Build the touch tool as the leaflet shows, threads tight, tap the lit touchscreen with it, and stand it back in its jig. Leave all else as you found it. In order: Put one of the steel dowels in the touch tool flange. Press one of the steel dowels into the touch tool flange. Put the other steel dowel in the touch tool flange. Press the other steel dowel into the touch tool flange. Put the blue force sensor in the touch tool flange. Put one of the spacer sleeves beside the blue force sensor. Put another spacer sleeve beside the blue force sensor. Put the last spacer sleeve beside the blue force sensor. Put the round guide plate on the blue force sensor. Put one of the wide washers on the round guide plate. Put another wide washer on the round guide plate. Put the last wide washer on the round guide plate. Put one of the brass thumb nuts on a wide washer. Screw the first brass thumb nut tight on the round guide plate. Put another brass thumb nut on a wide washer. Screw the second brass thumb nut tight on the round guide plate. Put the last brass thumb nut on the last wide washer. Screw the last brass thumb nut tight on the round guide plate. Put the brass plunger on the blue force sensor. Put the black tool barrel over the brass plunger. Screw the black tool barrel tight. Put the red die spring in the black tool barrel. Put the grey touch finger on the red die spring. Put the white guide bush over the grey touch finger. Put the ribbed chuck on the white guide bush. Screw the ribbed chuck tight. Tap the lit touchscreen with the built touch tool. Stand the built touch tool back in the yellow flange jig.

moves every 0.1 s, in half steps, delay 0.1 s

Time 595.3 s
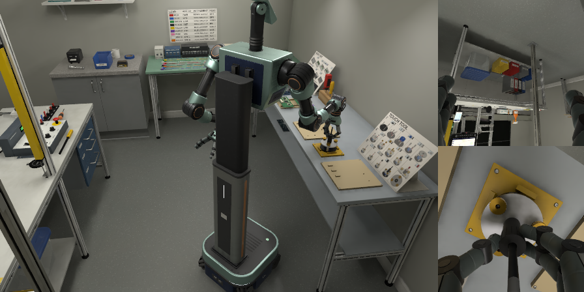C532 R673748672501600500458500591019t500481645i512518646m488518647e617691615 L475768662441564452563500422126t500575645i512426647m488426647e463686643

R496496499502618501500
R496496499502620501500
R496498499502620501500
R498498499502620501500
R498496499502620501500
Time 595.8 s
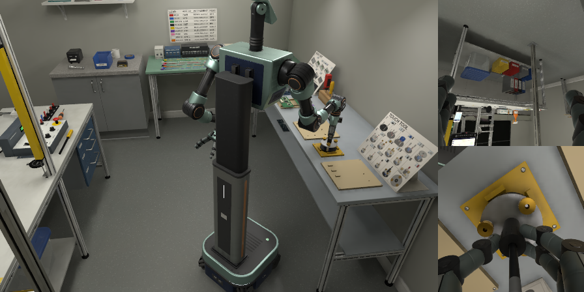C532 R672748672501600501558499582019t500481645i512518646m488518647e617692615 L475768662441564452563500422126t500575645i512426647m488426647e463686643

R498496499502622501500
R498498499502620501500
R498498499502622501500
R498496499500622500500
R500496500500620500500
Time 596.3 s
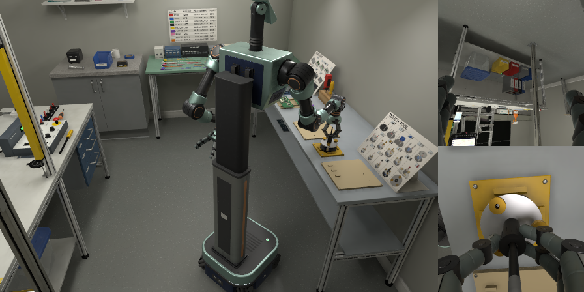C532 R672748673501600500599499489019t500481645i512518646m488518647e617691615 L475768662441564452563500422126t500575645i512426647m488426647e463686643

R500498500502620501500
R500498500503620499500
R500498500503622499500
R500498500502618501500
R501498498502620501500
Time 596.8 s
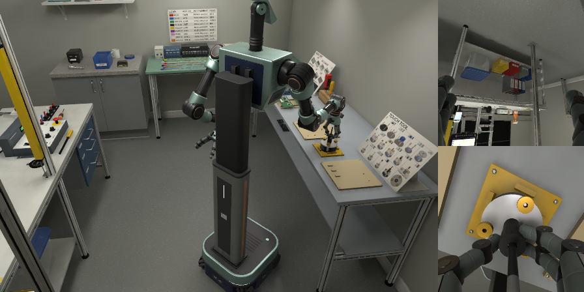C532 R672748673501600501538500408019t500481645i512518646m488518646e617691615 L475768662441564452563500422126t500575645i512426647m488426647e463686643

R501496498502620501500t500508497i500494498m500493498
R501496498502620501500t500501500i500500501m500500501
R501498498502598501500t500499500i500502500m500501500
R501498498500554500500t500497500i500503500m500503500
Rt500497499i500503499m500503499
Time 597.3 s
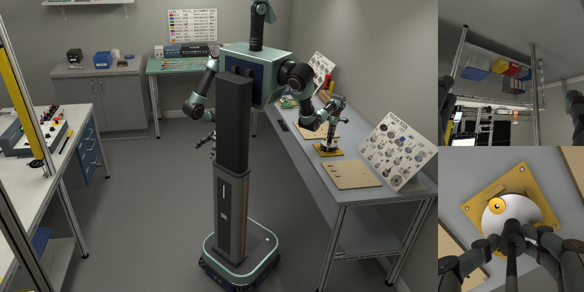C532 R673748673501600501454501411024t500479645i512520647m488520647e617691615 L475768662441564452563500422126t500575645i512426647m488426647e463686643

R498498499500502500500
Rt500499500i500502500m500503500
Rt500499500m500502500
R499498497500478500500t500499501i500502501
R497498497500434500500
R497498497498398499500i500501500
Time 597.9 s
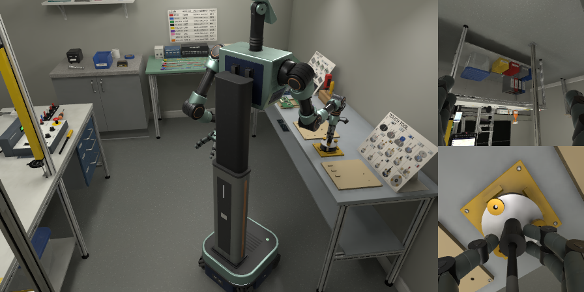C532 R673748673501600501463501407030t500476645i512523647m488523647e617691615 L475768662441564452563500422126t500575645i512426647m488426647e463686643

R496498499498382499500t500499500
R498498499498380499500
R498498499498382499500
R497498497500380500500
R497498497500380500500
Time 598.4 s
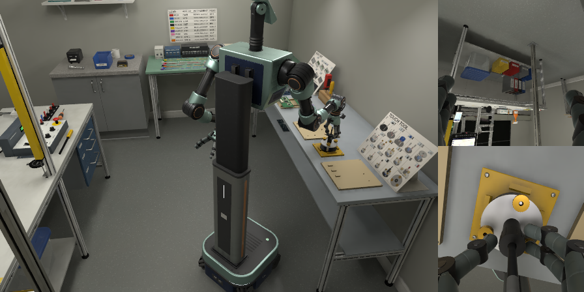C532 R672748673501600500570500428031t500475645i512523646m488523647e617691616 L475768662441564452563500422126t500575645i512426647m488426647e463686643

R499498496498382499500
R499498497498378499500
R499498497500380500500
R499500497500380500500
R499498496499382497500
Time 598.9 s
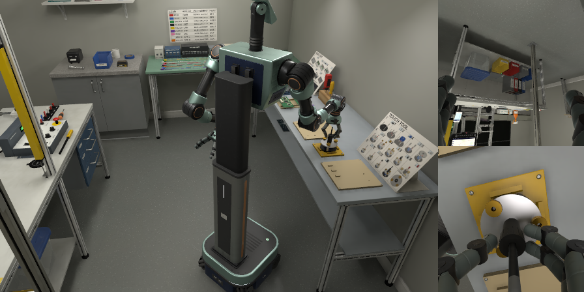C532 R672748673501600501599499515031t500475645i512523646m488523647e617691615 L475768662441564452563500422126t500575645i512426647m488426647e463686643

R499498496498382499500
R499498497498380499500
R501498498498380499500
R499498497498378499500
R501498498500380500500
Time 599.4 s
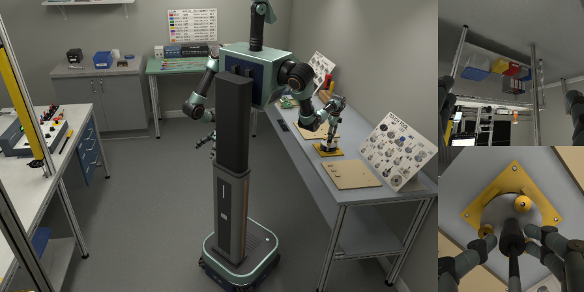C532 R672748673501600500535499594031t500475645i512523646m488523647e617691615 L475768662441564452563500422126t500575645i512426647m488426647e463686643

R501498498500380500500
R501498498498380499500
R500498500498382499500
R500498500498400499500t500505500i500495500m500495500
R499498497500446500500
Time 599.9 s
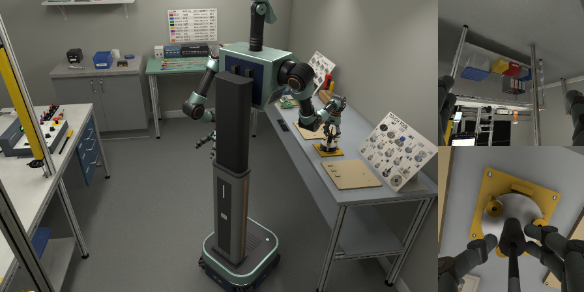C532 R673748673501600500436500577031t500475645i512523646m488523647e617691615 L475768662441564452563500422126t500575645i512426647m488426647e463686643

Rt500505500m500495500
R499498497t500505500i500495500m500495500
Rt500504499i500497499m500496499
Rt500517493i500487495m500487495
Rt500528485i500478490m500478490
Rt500532481i500474488m500474488
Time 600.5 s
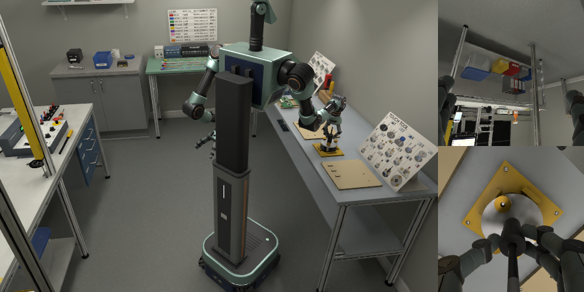C532 R673748673501600500426500567020t500481645i512518646m488518646e617691615 L475768662441564452563500422126t500575645i512426647m488426647e463686643

R498498499500520500500t500532482m500474488
R498496499501562498500
R496496499501598498500i500474489
R496496499502612501500
R498496499502614501500
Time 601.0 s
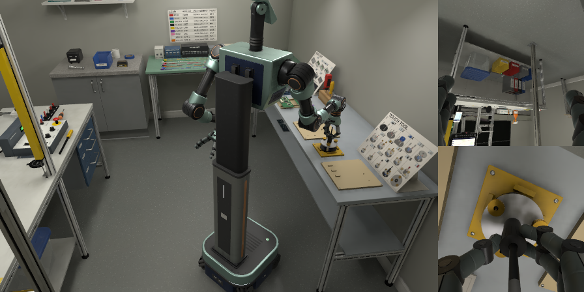C532 R673748672501600500465500594018t500483644i512518646m488517646e617691615 L475768662441564452563500422126t500575645i512426647m488426647e463686643

R498496499502616501500
R498496499502616501500
R498496499502614501500
R498496499500614500500
R498496499500616500500
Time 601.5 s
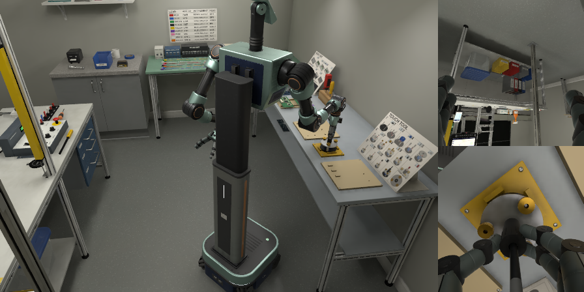C532 R672749672501600501561499579018t500483644i512518646m488517646e617691615 L475768662441564452563500422126t500575645i512426647m488426647e463686643

R498496499502616501500
R498496499502614501500
R500496500502616501500
R500496500500614500500
R500496500500612500500
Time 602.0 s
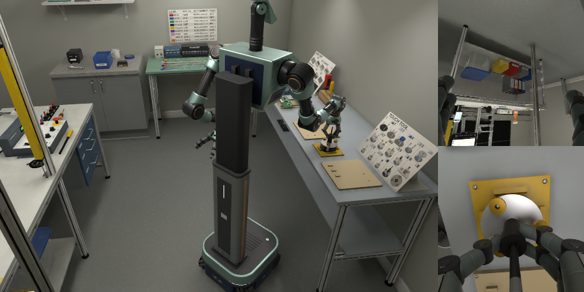C532 R672749673501600501599499488018t500483644i512517646m488517646e617691615 L475768662441564452563500422126t500575645i512426647m488426647e463686643

R500498500502614501500
R501498498502618501500
R499498497502614501500
R499498497500594500500
R497498497500554500500
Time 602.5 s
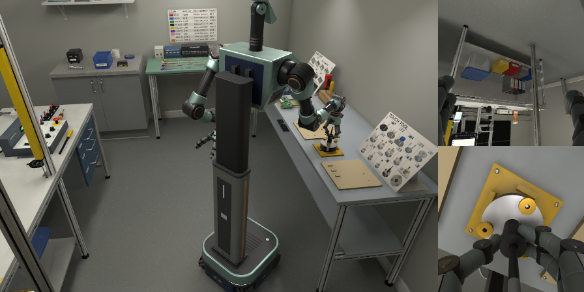C532 R673749674501600501545500411018t500482644i512515646m488519646e617691616 L475768662441564452563500422126t500575645i512426647m488426647e463686643

Rt500530483i500480490m500470486
R493498495i500482491
hold
Rt500524489i500486494m500477491
Rt500508497i500495498m500492498
Rt500499500i500501500m500501500
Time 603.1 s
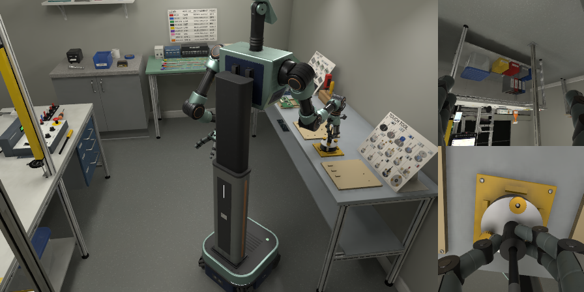C532 R673748673501600500531500405018t500482645i512513646m488520647e617691616 L475768662440564452563500422126t500575645i512426647m488426647e463686643

Rt500498500i500502500m500502500
Rt500497500i500503500m500503500
Rt500497500i500504500m500504500
Rt500493500i500510500m500505500
Rt500493500i500511500m500503500
Rt500496500
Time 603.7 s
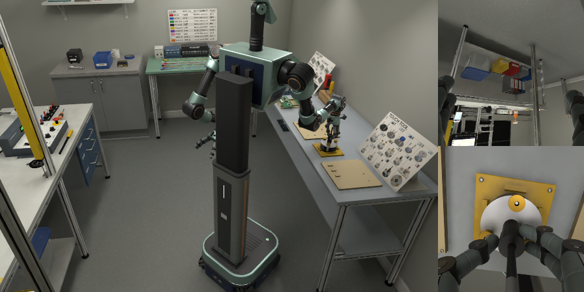C532 R672748673501600500531500405031t500475645i512521646m488526647e617691615 L475768662441564452563500422126t500575645i512426647m488426647e463686643

Ri500504501
R498498499500498500500t500498501i500503501m500503500
R498498499503486499500
R499498497505470493500
R496500492514450479500t500499500
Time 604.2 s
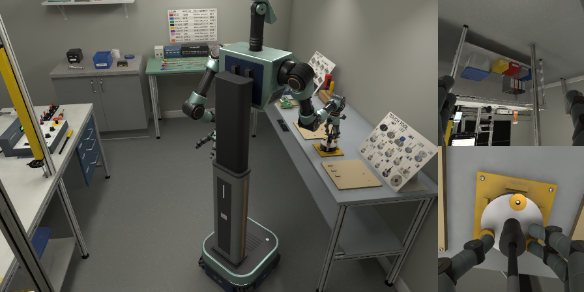C532 R672748673502600501537501407041t500471646i512528647m488528647e616692615 L475768662441564452563500422126t500575645i512426647m488426647e463686643

R493502491524436466500
R491504490534438450500
R491504489542450438500
R493502489546472440500
R493504491546486446500
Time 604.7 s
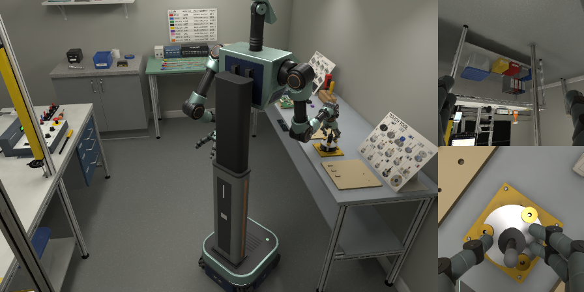C532 R672749672533588534576497435042t500470646i512529647m488529647e596701592 L475768662441565452563500422126t500575645i512426647m488426647e463686643

R496504494548494453500
R495506496549500458500
R496508494548504459500
R496508494547506461500
R495506496544504464500
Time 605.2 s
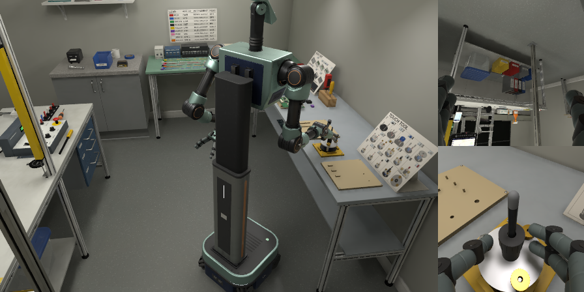C532 R671750671560549564575494434042t500470646i512529647m488529647e583701578 L475768662441565452563500422126t500575645i512426647m488426647e463686643

R497504497540506469500
R499504497540508471500
R499504497534508474500
R498502499529508478500
R498498499518506485500
